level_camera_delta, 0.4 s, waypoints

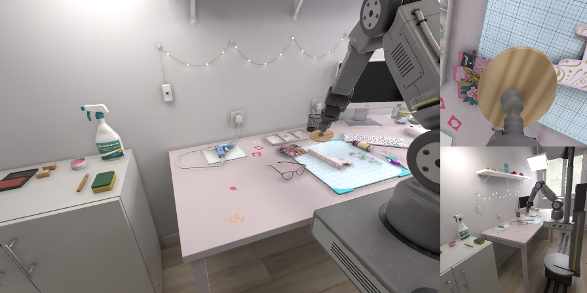R 435 378 814, 1 95 33, 73 22 -64, 0. Base. Camera 501, -3 45 89, 100 6 0

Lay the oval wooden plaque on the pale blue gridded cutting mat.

R589560545484500498500
